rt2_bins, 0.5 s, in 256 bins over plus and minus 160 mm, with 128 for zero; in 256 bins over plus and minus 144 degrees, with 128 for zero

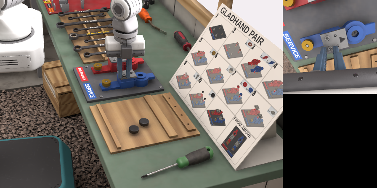R 408 -341 66, 0 0 -100, 100 -4 0, 14. Base. Camera 193 -1447 775, 20 80 -57, 98 -20 5

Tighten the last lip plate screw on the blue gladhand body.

0 132 130 128 128 128 182 224 128 128 128
